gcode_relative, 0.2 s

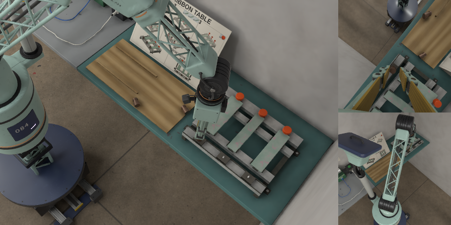R 716 402 124, -1 0 -100, -51 86 1, 38. Base. Camera 1019 -207 1349, -31 41 -86, 75 66 5

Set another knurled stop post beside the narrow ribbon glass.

G91 G1 X-26.9 Y16.8 Z8.7 A-4.0 B6.7 C-8.4 S46.9
